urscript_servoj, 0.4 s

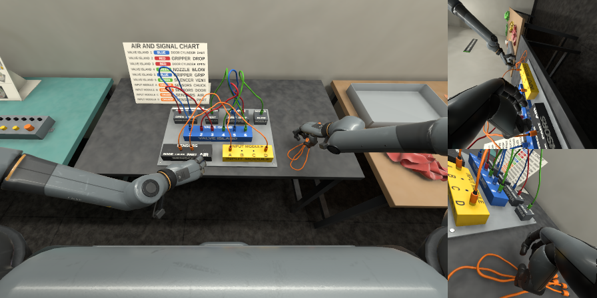R joints 69 71 -117 89 73 2 21, 581 -355 58, 1 0 -100, 86 51 1, 7, tips 17 30 108, 25 63 109, 6 44 75, -13 40 66. L joints 66 73 -124 127 -49 -43 71, 411 117 138, 67 12 -73, -23 97 -6, 24, tips 17 -26 123, 25 -67 125, 6 -68 124, -14 -68 121. Torso joints 773. Base. Head 0 57. Camera 120 0 714, 54 0 -84, 0 -100 0
servoj([1.1969, 1.2375, -2.0489, 1.5486, 1.2678, 0.0346, 0.3581]) # right
rq_move(237) # right
set_thumb([0.017, 0.030, 0.108]) # right
set_index([0.025, 0.063, 0.109]) # right
set_middle([0.006, 0.044, 0.075]) # right
set_ring([-0.013, 0.040, 0.066]) # right
servoj([1.1451, 1.2740, -2.1719, 2.2208, -0.8482, -0.7427, 1.2325]) # left
rq_move(190) # left
set_thumb([0.017, -0.026, 0.123]) # left
set_index([0.025, -0.067, 0.125]) # left
set_middle([0.006, -0.068, 0.124]) # left
set_ring([-0.014, -0.068, 0.121]) # left
set_torso([0.773])
set_base([0.000, 0.000, 0.0000])
set_head([-0.0006, 0.9994])

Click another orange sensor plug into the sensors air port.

servoj([1.1847, 1.2211, -2.0400, 1.5309, 1.2901, 0.0350, 0.3368]) # right
servoj([1.1482, 1.2774, -2.1725, 2.2253, -0.8452, -0.7415, 1.2298]) # left
rq_move(191) # left
set_thumb([0.017, -0.027, 0.123]) # left
set_ring([-0.015, -0.068, 0.121]) # left
set_torso([0.772])
set_base([0.000, 0.000, -0.0002])
